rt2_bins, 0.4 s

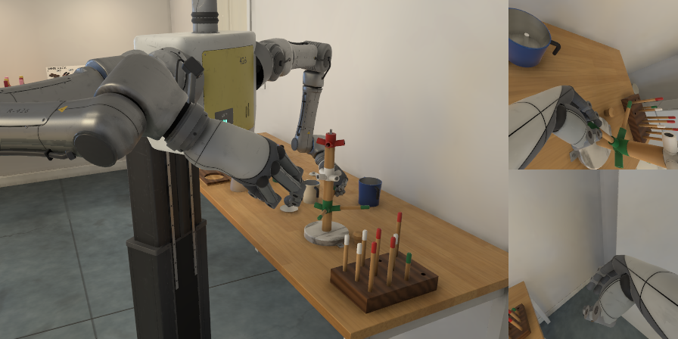R 465 -397 489, 5 64 -77, 100 -9 0, 30, tips 15 28 134, 25 73 136, 7 74 135, -11 43 72. L 203 518 126, 24 -94 -24, -71 -34 62, 2, tips 17 -40 134, 25 -58 135, 6 -59 135, -11 -43 62. Base. Camera 756 -937 731, -49 81 -33, 86 52 -1

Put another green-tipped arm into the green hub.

0 128 127 128 128 128 128 181 128 128 128 128 128 128 128 128 128 128 128 128 128 128 128 128 128 128 244 130 136 130 128 125 128 128 123 130 128 127 128 128 128 128
